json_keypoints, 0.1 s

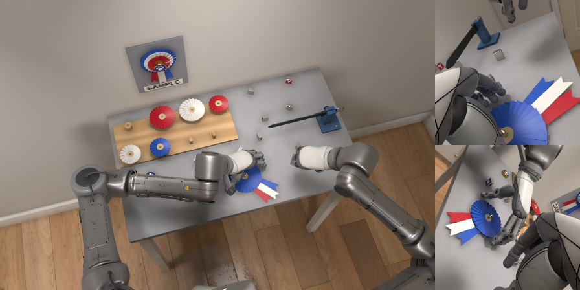R 575 -221 111, 33 1 -95, 7 100 4, 16, tips 15 28 134, 16 74 136, 7 47 80, -11 44 71. L 552 -51 17, -8 -13 -99, -71 70 -3, 104, tips 7 21 128, 25 -121 130, 7 -119 131, -12 -119 128. Base. Camera 55 -11 1328, 42 5 -91, 9 -100 -1
{"right": {"points": [535.8, -222.8, 224.7, 573.7, -239.1, 110.5, 576.3, -202.9, 112.0], "thumb": [14.8, 27.6, 134.0], "index": [16.2, 73.5, 135.8], "middle": [7.0, 46.8, 79.7], "ring": [-11.1, 43.7, 70.9]}, "left": {"points": [561.7, -35.9, 135.7, 508.4, -7.7, 14.9, 596.4, -94.5, 19.2], "thumb": [7.4, 21.2, 127.8], "index": [24.9, -120.6, 130.1], "middle": [6.5, -119.2, 131.1], "ring": [-11.8, -119.2, 127.9]}, "base": [0.0, 0.0, 0.000]}

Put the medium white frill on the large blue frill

{"right": {"thumb": [14.4, 27.9, 133.9], "index": [16.0, 73.2, 135.7], "middle": [7.0, 47.0, 79.4], "ring": [-11.1, 43.7, 71.0]}, "left": {"thumb": [6.7, 24.6, 125.6], "index": [24.8, -128.0, 124.3], "middle": [6.5, -127.0, 126.6], "ring": [-11.8, -127.2, 122.9]}, "base": [-0.1, 0.1, 0.000]}
